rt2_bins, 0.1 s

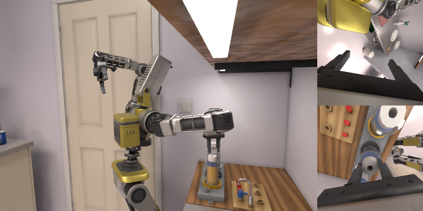R 371 -223 180, 0 0 -100, -99 16 0, 43. L -171 33 558, 2 -64 -77, -1 -77 64, 110. Base. Camera -388 -1147 586, 41 90 -12, 91 -42 -2

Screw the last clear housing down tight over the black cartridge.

0 128 128 128 128 128 128 173 128 128 128 128 128 128 0 128 128 128
